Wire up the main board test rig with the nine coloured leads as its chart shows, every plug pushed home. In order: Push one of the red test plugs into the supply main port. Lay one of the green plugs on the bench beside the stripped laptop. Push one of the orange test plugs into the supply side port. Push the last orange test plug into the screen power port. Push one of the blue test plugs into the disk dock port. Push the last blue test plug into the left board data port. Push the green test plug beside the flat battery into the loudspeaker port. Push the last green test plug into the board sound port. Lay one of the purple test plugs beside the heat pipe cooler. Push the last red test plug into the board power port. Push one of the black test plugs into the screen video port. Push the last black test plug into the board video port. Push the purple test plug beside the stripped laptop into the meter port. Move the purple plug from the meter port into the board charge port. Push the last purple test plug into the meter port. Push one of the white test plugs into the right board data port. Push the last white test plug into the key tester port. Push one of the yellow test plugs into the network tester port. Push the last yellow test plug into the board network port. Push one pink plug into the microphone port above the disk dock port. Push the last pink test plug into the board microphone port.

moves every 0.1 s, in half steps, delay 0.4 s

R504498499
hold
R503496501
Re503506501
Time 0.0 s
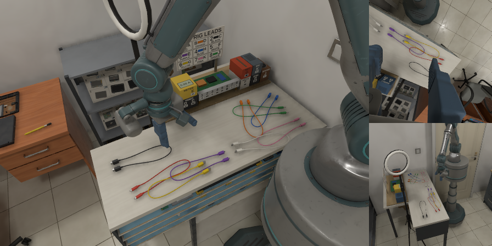C547 R479632356500600500421500439090e539495338

hold
Re506510498
Re508510497
Re511514498
Re512514496
Re512516496
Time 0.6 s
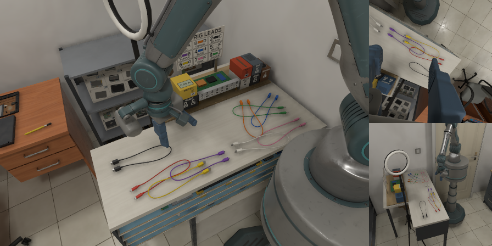C547 R479631356500600499421500439090e540496337

Re514518495
Re515520494
Re517522496
Re518524495
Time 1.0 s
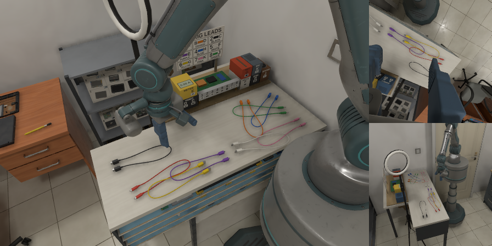C547 R479631356500600500421500439090e543498337

Re518526495
Re518528495
Re520530494
Re520532494
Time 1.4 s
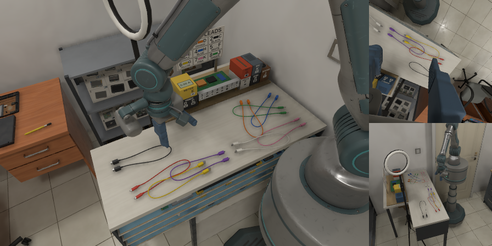C547 R479631356500600499421500439090e547503335

Re520534494
Re520534494
Re518536495
R503498501e518536495
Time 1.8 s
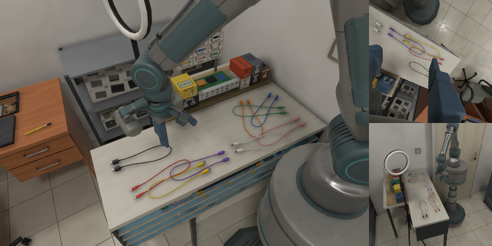C547 R479631356500600499421500439090e552509334

Re517536496
Re515536494
Re515536494
Re514538495
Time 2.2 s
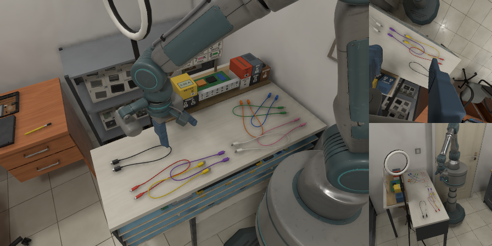C547 R479631356500600499421500439090e556516332

R502498499e514538495
Re514538495
Re512538496
Re512538496
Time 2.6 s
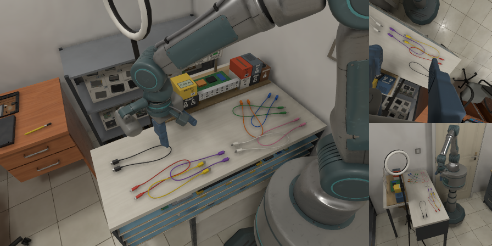C547 R479631356500600499421500439090e560523331

R503498501e512538496
Re511540498
Re509540496
Re508540497
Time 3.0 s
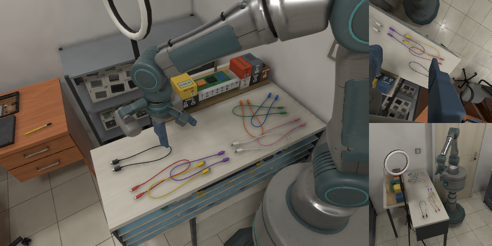C547 R479631356500600499421500438090e564531330

Re508540497
Re506540498
Re506540498
Re504540499
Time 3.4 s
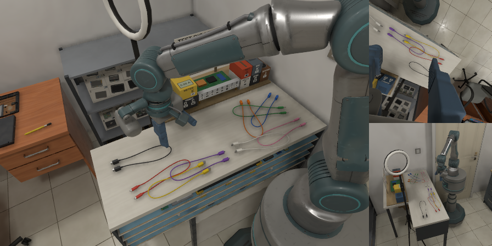C547 R479631356500600499421500438090e566540329

R503498501e504540499
Re504540499
Re502538499
R502500499e500534500
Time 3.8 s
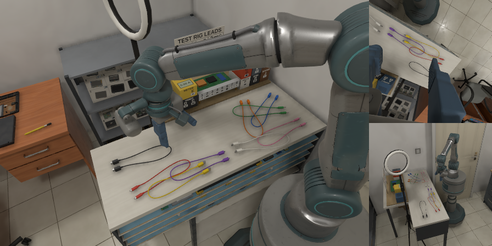C547 R479631356500600499421500438090e568548329

Re500528500
Re500524500
Re500520500
Re498518501
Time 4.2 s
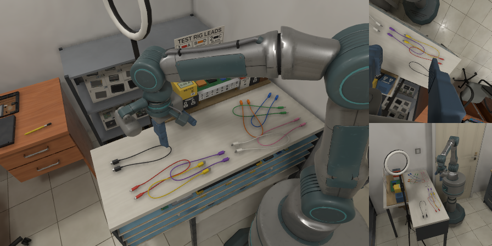C547 R479631356500600499421500438090e569556328

Re498516501
hold
Re498510501
hold
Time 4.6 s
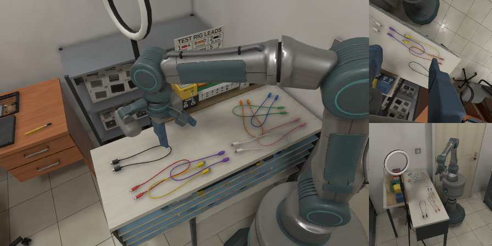C547 R479631356500600499421500438090e570560328

hold
R503498501
hold
hold
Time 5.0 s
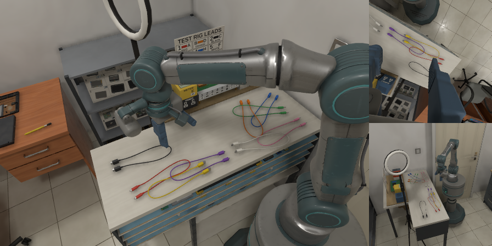C547 R479632356500600499421500438090e570562328

R506498505501500502470
R518494534505500504500
R531488566510496508500
R541486595515494511500
R548486608518494512500
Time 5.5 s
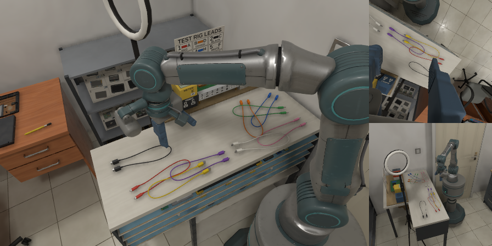C547 R479632356500600499421500438090e570562328

R548494612518494512500
R548506612518492512500
R545530608518492512500
R542550600518494512500
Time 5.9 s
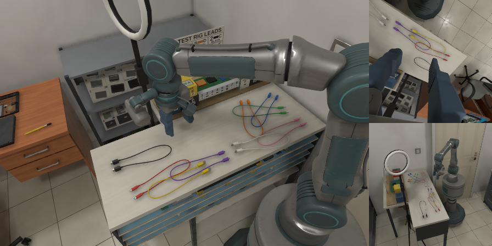C547 R485630371494600507423499436060e577561328

R540566594517494510500
R538572588517494510500
R535570583515496511500
R531562573514496510500
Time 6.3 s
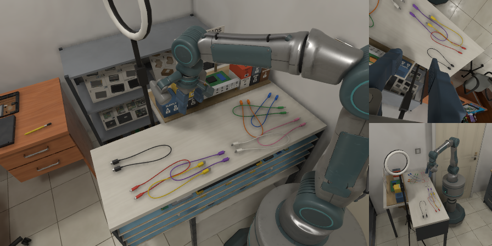C547 R494634395484597517427500432060e581561328

R526550560510496508500
R519536542508498504500
R513520523507500503500
hold
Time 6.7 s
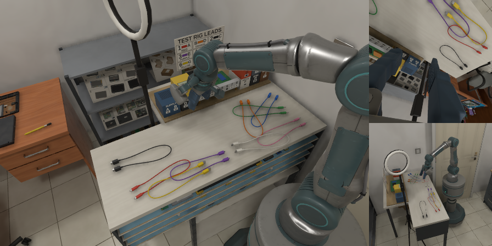C547 R501649414475593526429501429060e580561332

hold
R499496498500500500500
R500498500
hold
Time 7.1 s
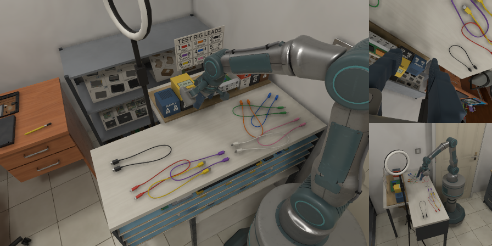C547 R504656422472591530430502428060e580561334

R497498492500498500500
R472494470498484497500
R444492444494466492500
R422490422492452488500
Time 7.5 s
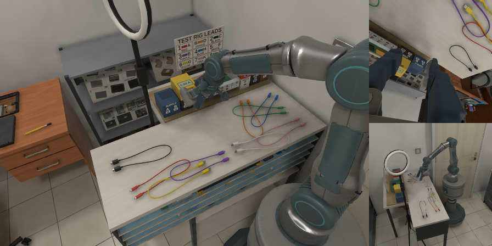C547 R504656422472591530430502428060e579561334

R413490412492446488500
R409490407491444487500
R410494409491442487500
R414514411494444487500
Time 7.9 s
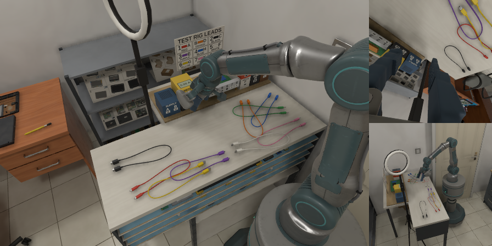C547 R496655414471593523443503418060e577562335

R418538416496448488500
R428566423496452488500
R435584433498458489500
R441594439499460491500
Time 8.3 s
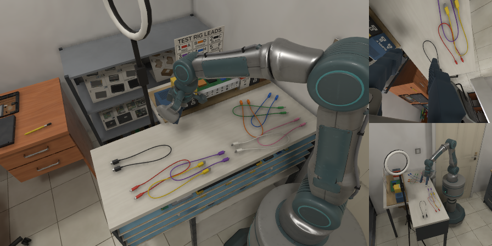C547 R477654395475597507481502402060e567564338

R444594439499462491500
R444594439502462492500
R443592442502462492500
R447588444502464492500
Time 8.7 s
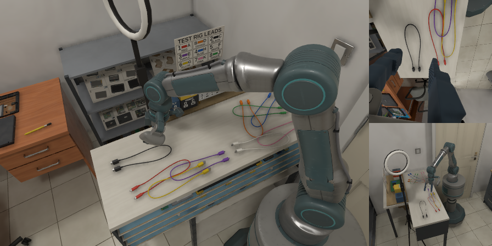C547 R462669380483599499514502401060e550570341

R452580451503468493500
R460566460502474496500
R471548469502480499500
R486524483502488499500
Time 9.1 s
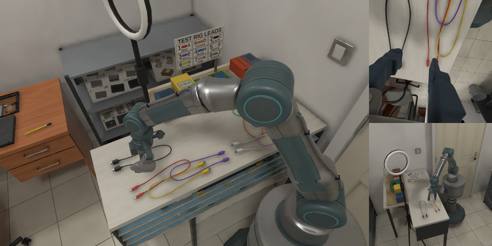C547 R451686368490599497538501408060e537577341

R497506495
hold
hold
hold
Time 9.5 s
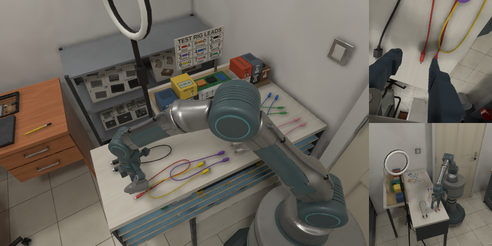C547 R441702359496600497557500418060e523587340

hold
R504494499
hold
R504494499
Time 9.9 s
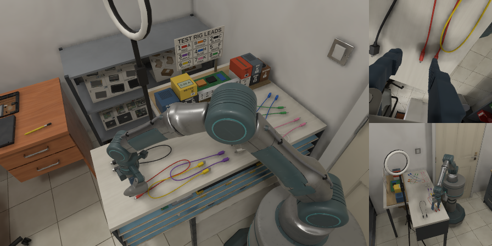C547 R441703359496600497557500418060e523588340

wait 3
R500508507484502491460
R496518515469502483460
R493526525459502480460
R495524521459502480460
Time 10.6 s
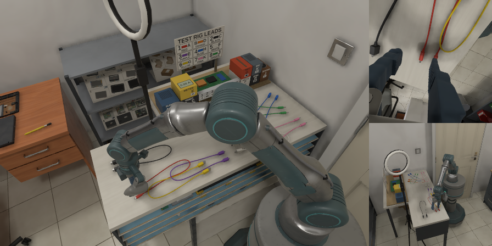C547 R441702359496600497557500418060e523587340

R497518517465502481500
R498516511473502485500
R501518502484502491500
R506522491
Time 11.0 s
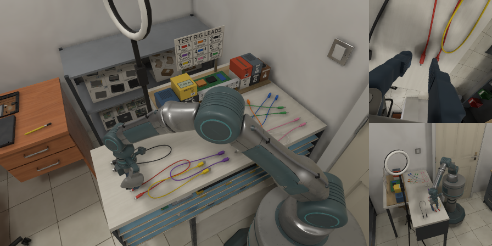C547 R440706362508597475555475420015e513601351

R506520488
R506518491
R504514495
R505512494
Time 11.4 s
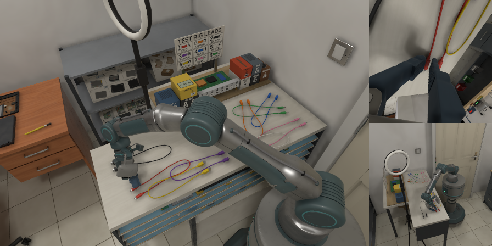C547 R439711364517590460551457425012e508611356

hold
hold
R505510494497500499497
hold
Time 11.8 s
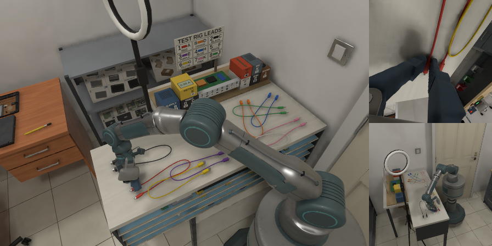C547 R440714363516590460551458425011e508611356

hold
R505508494497500499497
hold
hold
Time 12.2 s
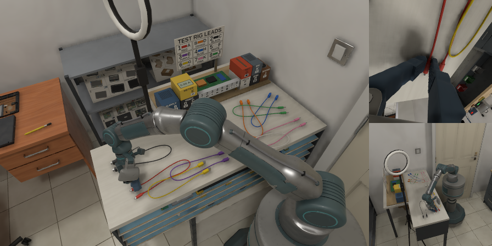C547 R440714363516591461551458425008e508611356

hold
R505500494
R505490494
R504472495
